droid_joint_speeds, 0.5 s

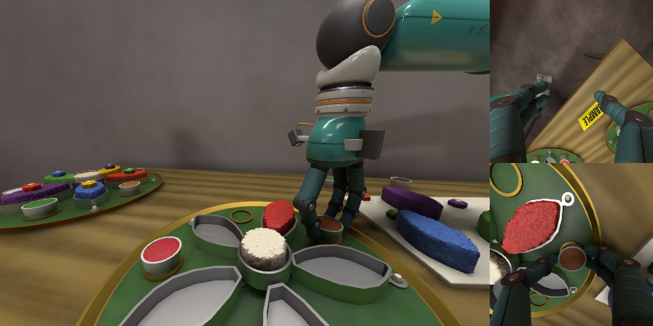R joints 87 76 -62 138 -94 88 -23, 359 -194 31, 1 0 -100, 28 -96 0, 38, tips 0 -28 146, 12 26 147, -12 28 147. L joints 105 131 -76 130 -69 86 33, 304 442 153, 0 0 -100, 99 17 0, 70, tips 0 44 145, 12 -43 146, -12 -43 147. Torso joints 392. Base. Camera 187 -25 169, 94 -26 -23, -26 -96 0

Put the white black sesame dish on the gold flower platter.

[0.04, 0.23, 0.13, -0.03, 0.22, 0.01, -0.23, 0.52, 0.000, -0.021, 0.000, 0.000, 0.023, 0.000, 0.000, 0.020, 0.000, 0.00, 0.00, 0.00, 0.00, 0.00, 0.00, 0.00, 0.45, 0.000, 0.000, 0.000, 0.000, 0.000, 0.000, 0.000, 0.000, 0.000, 0.000, 0.000, 0.000, 0.000]
